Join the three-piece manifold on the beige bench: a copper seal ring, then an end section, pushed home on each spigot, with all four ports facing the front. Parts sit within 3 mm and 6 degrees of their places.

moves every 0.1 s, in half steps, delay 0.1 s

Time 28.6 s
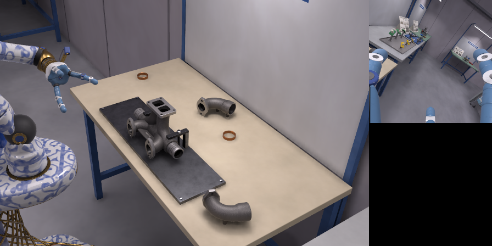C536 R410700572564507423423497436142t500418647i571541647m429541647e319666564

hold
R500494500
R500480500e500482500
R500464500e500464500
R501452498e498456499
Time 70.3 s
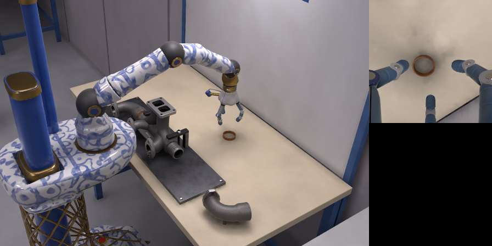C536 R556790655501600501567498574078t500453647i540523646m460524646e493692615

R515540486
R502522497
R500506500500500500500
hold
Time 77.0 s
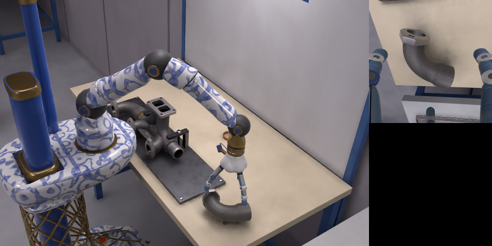C536 R544779533495599486600505499142t500418647i571541647m429541647e483673565

hold
hold
hold
R493516496
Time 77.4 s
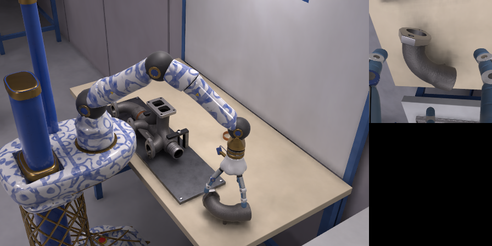C536 R544780533495599485600505499142t500418647i571541647m429541647e483674565

R486532492500502500500
R487542490
R492546491500502500500
R493550492
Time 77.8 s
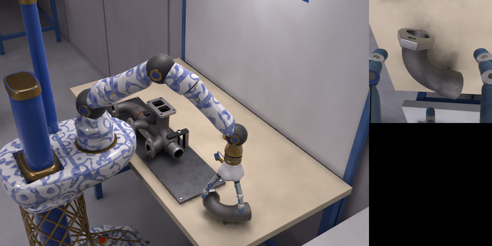C536 R542788532495599486600505498142t500418647i571541647m429541647e485677564

R495548493
R497542494
R499532495
R499518497
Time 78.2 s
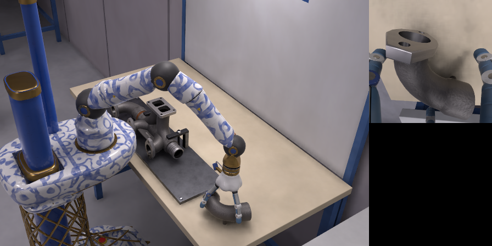C536 R541797530494599486600505498142t500418647i571541647m429541647e488682562

hold
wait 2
Rt500497498i499500499m502499500
Ri485492505
Ri484491505m502499500
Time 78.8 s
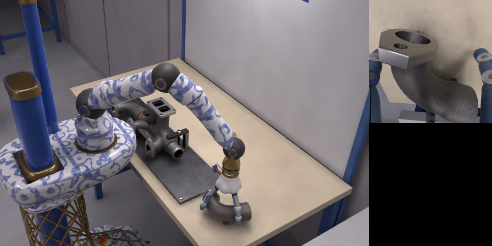C536 R541798530495599485600505498142t500417646i570541647m430540647e488682562

Rt500501499i484491504m503498500
Rt500502500i484491503m504498500
Rt500503500i484491502m504498500
Rt500505501i484491501m504497500
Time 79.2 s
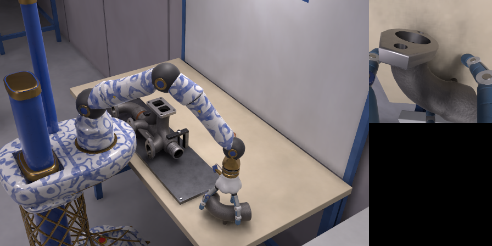C536 R541798530495599486600505498129t500417645i551530652m434538647e488682562

Rt500505501i484491500m505497500
Rt500506501i484491499m505497500
Rt500507501i484491498m505497500
Rt500508501i486491498m505497500
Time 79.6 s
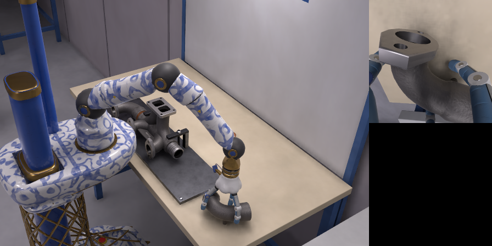C536 R541798530495599486600505498105t500424646i532519653m440534647e488682562

Rt500510500i487492497m505497499
Rt500506500i486491495m500500499
Rt500504500i485492496
Rt500503500i489494497
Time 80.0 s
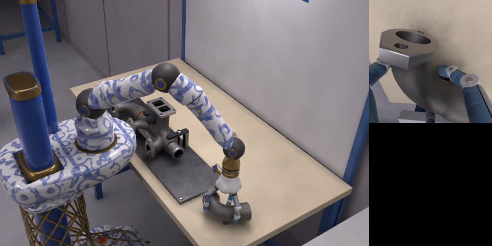C536 R541798530495599486600505498085t500431646i516509649m443533646e488682562

hold
Rt500519500i488493492m514492501
Rt500530499i478487483m528484499
Rt500538497i470483474m538478495
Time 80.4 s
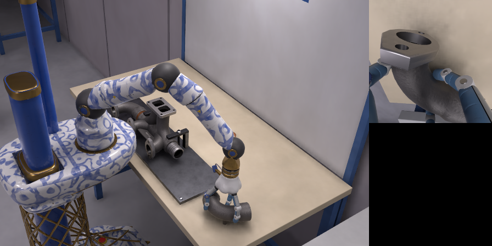C536 R541798530495599486600505498077t500436646i511506647m444531646e488682562

Rt500534497i469482474m538480495
Rt500531497
Rm538482495
Ri470481475
hold
Rm538483495
hold
Rm539484495
R502496501
R502482501i471481476m539485495
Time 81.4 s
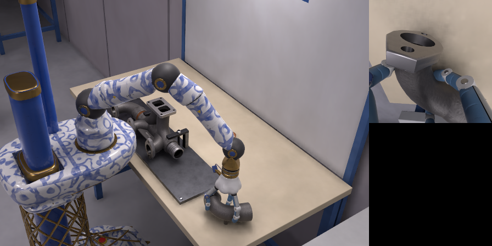C536 R541798530495599486600505498075t500439646i511507647m446531647e488682562

R502466501
R502456504500496500500
R504456514500492500500t500528498i467480473m535481495
R513454538502484501500
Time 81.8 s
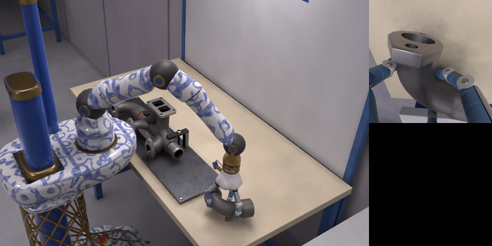C536 R542792531495599486600505500075t500441646i514509649m449534647e486678563

R522462561503474499500
R532472581503468499500
R533482586503466499500
R536486590504466500500
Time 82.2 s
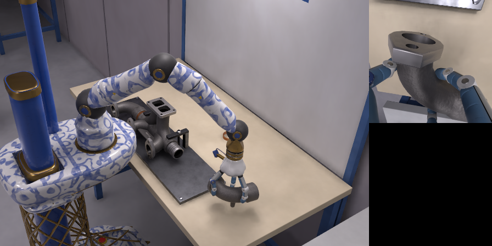C536 R548788547498599487597505522074t500442646i514509649m449534647e486676569

R533488586505466499500
R534490589505466499500
R534490589504466498500
R534490589504464498500
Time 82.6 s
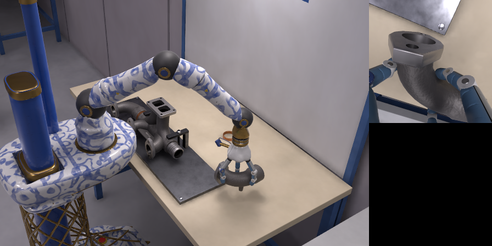C536 R556787565502599489589504546074t500442646i514509649m449534647e489678575

R535492587505464499500t501527498i466480472m535482495e518520517
R537492588505466499500
R536496585505466499500
R535496587505466499500
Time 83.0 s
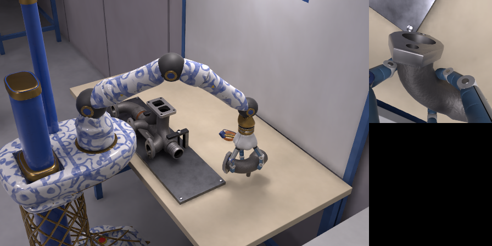C536 R565788584504600493574502567074t500442646i514509649m449534647e493683580

R535500580504466498500
R530506568504470498500
R522514554503476499500
R513518530503486499500
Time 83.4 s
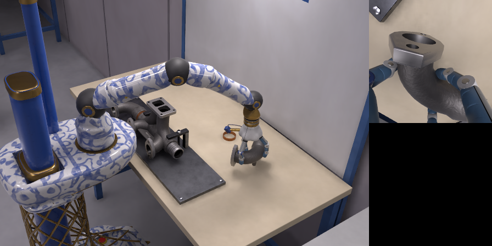C536 R572791599505600496557500582074t500442646i514510649m449534647e498691586

R505518512501492498500t501526498i465481472m534483495
R500506500501498498500
R498496499
hold
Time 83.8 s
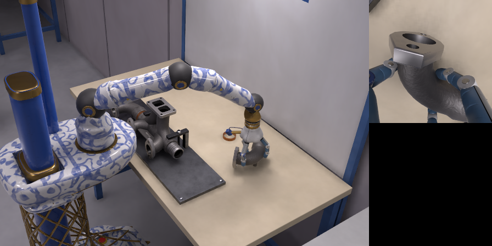C536 R572795601506600497554499584075t500442646i514510649m449534647e499694587

Rt501525497
Rt501525497i465481471
Rt501525498m533483496
Rt501525498
R497490498t501525498
Rt501525498
Rt501525498
Rt501525498i464481471
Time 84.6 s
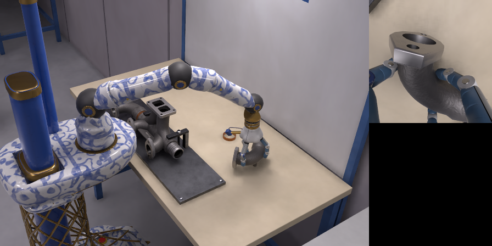C536 R572795600506600497555499584075t500442646i514510649m449534647e499694586

Rt502525498
R497492501t502524498m533484496
R497496501t502524498
R499498502t502524498
R500500500t502524498
R498498499499500502500t502524498
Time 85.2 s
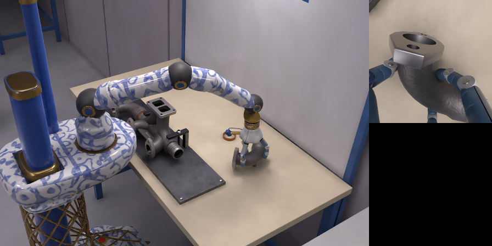C536 R572796601506600497555499584075t500442646i513510649m449534647e499695587

R498498499t502524498i464482471
R498498499t502524498
R498500499t502524498
R498500499t502524498
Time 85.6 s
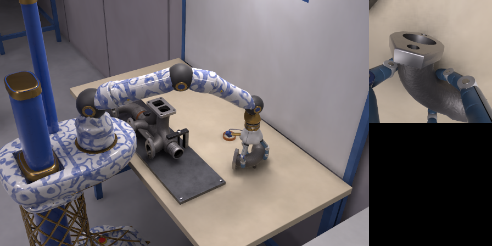C536 R572797601505600497555500584075t500442646i513510649m449534647e500696587

R499500502t502524498m534485496
R497502501t502524498
R500492500t502524498
Rt502523499
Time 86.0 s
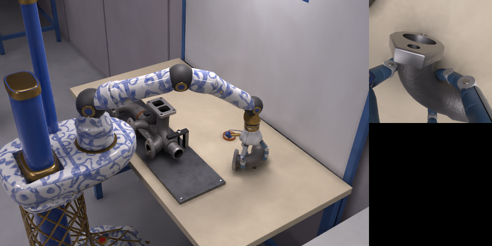C536 R572798601505600496555500584075t500442646i513510649m449535647e500696587

R500492500t502523498
R498492499500500500500t502523498
Rt502523498
Rt502523498
Rt501507500i473487482m518493500
Rt500496502i508505501m496502501
Ri507504500m497502502
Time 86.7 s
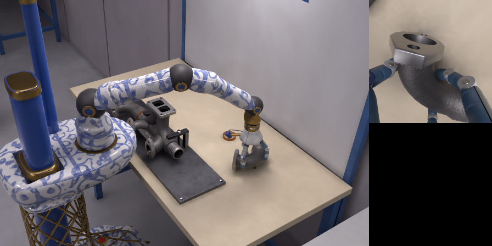C536 R572798600505600496554500584076t500442646i514511649m448535647e500696587

Ri506504499
R498506499t500494501i506504499m497502501
Rt500493500i509504499m493502499
Rt500493500i509504500m491502499
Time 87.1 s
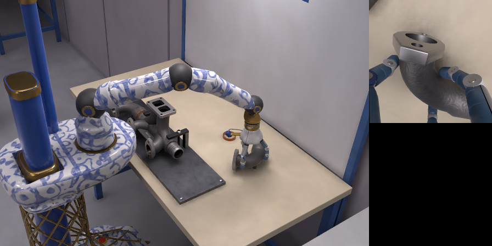C536 R572798600505600496555500584089t500436649i521515648m444537649e500696587

Rt500493500i510503500m491501499
Rt500494500i510504500m492501499
Rt500494500i510504499m493502499
Rt500493499i509505499m494503499
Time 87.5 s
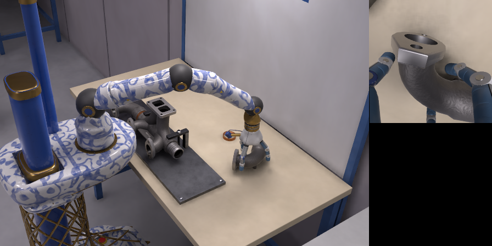C536 R572798600505600496555500584109t500427649i533519648m434539648e500696587

Rt500493498i509505498m494503498
Rt500492498i507504499
Rt500493498
hold
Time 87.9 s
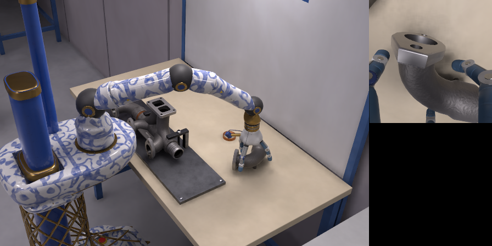C536 R572798600505600496555500584127t500418647i542525647m428542646e500696587

Rt500497499
R501500503
Rt500500499
R500500500t500501500
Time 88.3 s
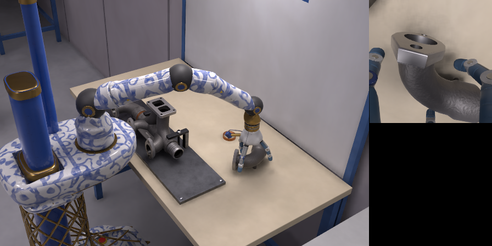C536 R572798601505600496555500584131t500414645i543525647m427542645e500696587

Rt500502500
hold
R499492502t500509501i497498500m506496501
R499470502t500514501m511493501
R496448502501498498500t500517501m512493501
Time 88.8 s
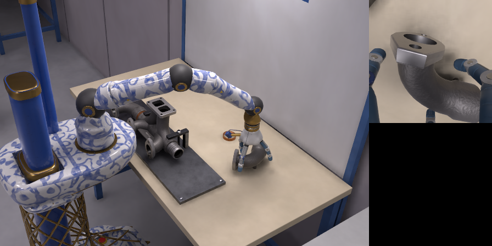C536 R572797601505600496555500584123t500420646i543525647m430540646e499695587

R494428503501498494500t500514500m511494500
R490420513504498489500t500511500m510494500
R485420530508496482500t500508500m510494500
R477434551510496475500t500508500m510494500
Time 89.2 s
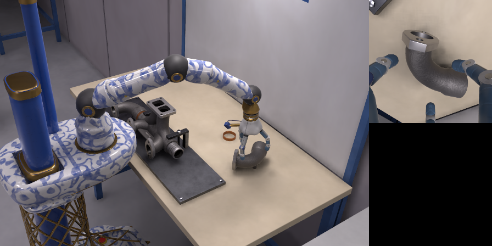C536 R571784602510599498553496584102t500437647i541524647m443533647e495685586

R471458574509496477500t500509500m510494500
R469482590508494482500t500510500m510494500
R470504596506494490500t500509500m504498500
R470520596504494498500t500501500m504498500
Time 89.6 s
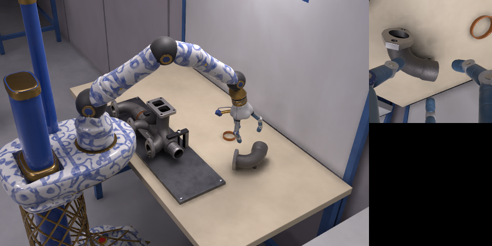C536 R565774620527596506548481586083t500449647i541523647m456525647e485670593

R472534592500496507500t500503500m503499500
R476544590495496516500t500503500i495497500m505497500
R478550586493494524500t500501500i500500499m501499500
R479554580493496528500t500501500i501500500m501500500
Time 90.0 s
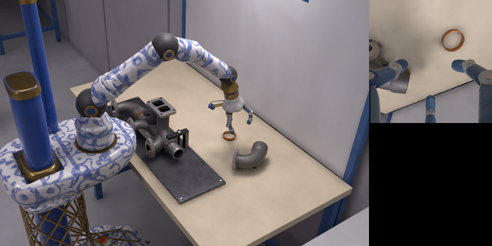C536 R560782639520598505546486588076t500453647i539522647m460523647e489679604

R484554564493496528500
R489550547493498524500
R495540525496500514500
R498528508499500506500
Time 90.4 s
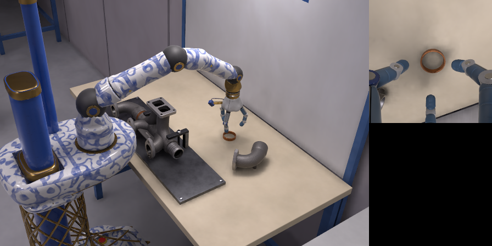C536 R557793652501600500546500589078t500453647i541523647m460524647e495695613

R499514502
hold
hold
hold
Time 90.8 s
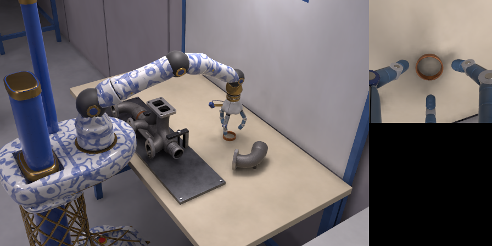C536 R556796652500600500546500589078t500453647i541523647m460524647e496697614

R502514497
R504530493
R503540495
R500540496
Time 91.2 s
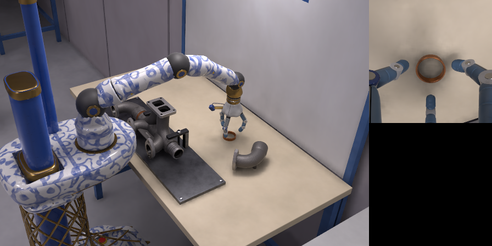C536 R557801651499600500546500589078t500453647i541523647m460524647e497700614

R498536499
R500528500
R500514500
hold
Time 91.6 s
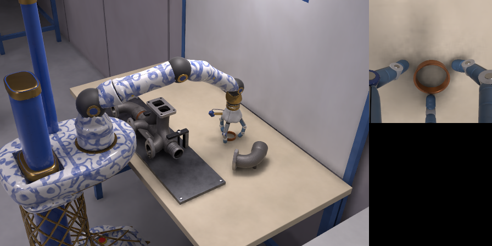C536 R557807651500600500546500589077t500453647i541523647m460524646e498704614

Rm499500500
hold
Rt500503500i497499500m502498500
Rt500508500i492496500m507495500
Rt500512500i489494500m510494500
Rt500512500i489494500m510494500
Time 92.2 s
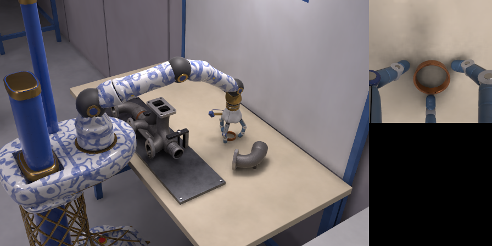C536 R557807651500600500546500589070t500458647i537521647m462522646e498703614

Rt500507500i495497500m510494500
Rt500505500m500500501
Rt500505498i492496497m506496498
Rt500515495i480489492m518489493
Rt500524490i469482484m530483486
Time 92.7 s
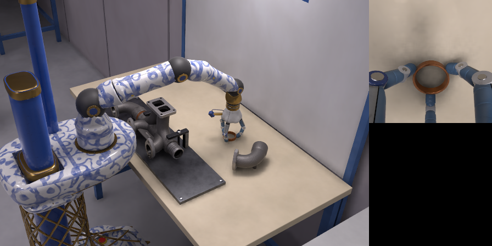C536 R557807651500600500546500589055t500466647i531518647m468519646e498703614

Rt500525490i469481484m532482485
hold
hold
R499484497503500502500i470483485
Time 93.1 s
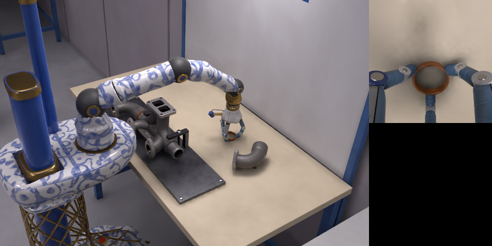C536 R557807651500600500546500589052t500467646i529517646m469518646e498704614

R499464495509500505500
R490450481516500512500
R482446467525500517500
R477450452530500520500
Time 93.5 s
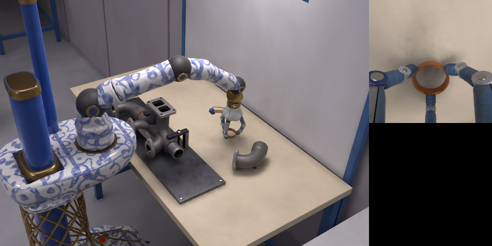C536 R555800649494600508546495589052t500467646i529517646m469518646e498697605

R472456445532500521500
R467464442532500521500e502486393
R464468438532500521500e500496392
R463474437534498522500e495504400
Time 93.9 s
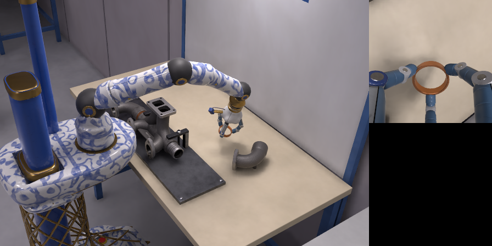C536 R549792639483595527548484586052t500467646i529517646m469518646e498693589

R463478437534498522500e493512408
R461482436533500523500e492522410
R460486433533500523500
R460490433534500522500
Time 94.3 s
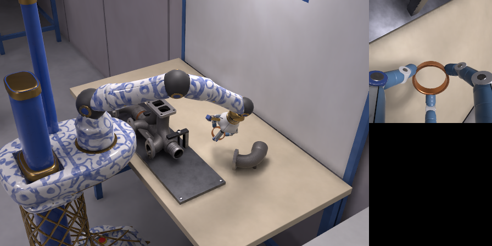C536 R540788627470582548551472581052t500467646i529517646m469518646e496694569

R459494435532500521500
R456498436532500521500
R456502436532498521500
R455508437532498521500
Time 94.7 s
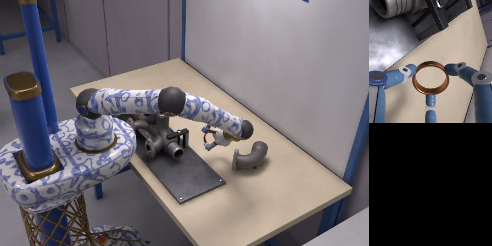C536 R529786612458561567557460572052t500467646i529517646m469518646e492703548

R454512439532500521500
R453516441532500521500
R451518444531498522500
R450524450531498522500
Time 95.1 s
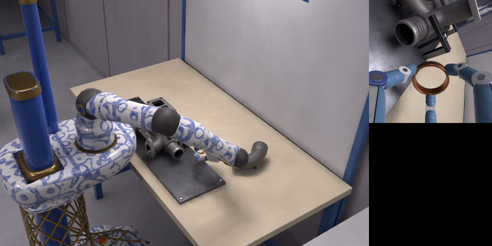C536 R519788600450537578563453562052t500467646i529517646m469518646e488716537

R447528456530498520500
R449528473528500519500
R453526489525500517500
R465516508516498512500
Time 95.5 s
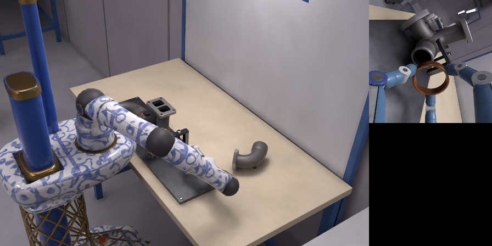C536 R508793593447512584570451552052t500467646i529517646m469518646e483730532

R477506517509498505500
R488500514
hold
hold
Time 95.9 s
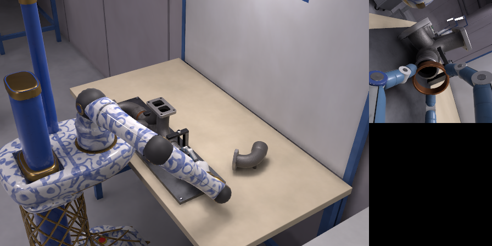C536 R503794595446505584571450549052t500467646i529517646m469518646e483732532

R502500501
Ri469484485m530481485
R500500500
R497500501
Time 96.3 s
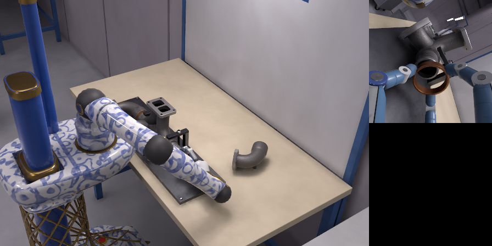C536 R504794595446505584571450549052t500467646i529517646m468518646e483732532

R495502504
R494504506500502500500
R492506507
R490504506
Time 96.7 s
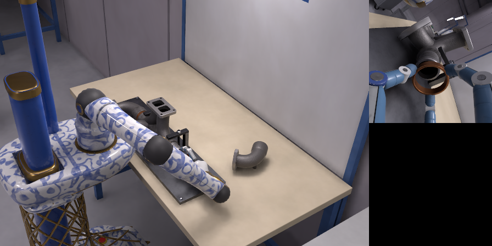C536 R502795597446505584572450549052t500467646i528517646m468518646e483732531

R492504507i471483486m531483485
R494506506
R492506507500502500500
R492504507
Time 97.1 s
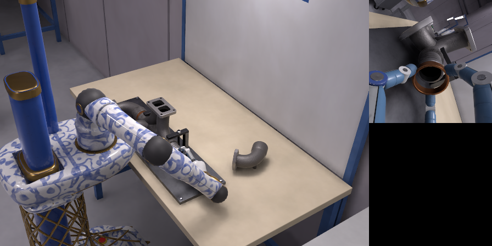C536 R501796598447505585572450548052t500467646i529517646m469518646e482732531

R493500508
R495500509
R494498510
R494498510
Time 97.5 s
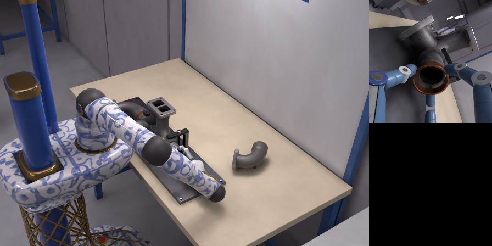C536 R499796600447505585572450548052t500467646i529517646m469518646e482732530

R494500510
R494502510
R494500510
R494500510
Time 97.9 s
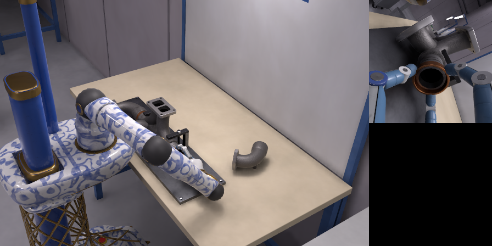C536 R498796601447505585572450548052t500467646i529517646m469518646e482732530

R494500510
R495500509
R494500510
R494502510
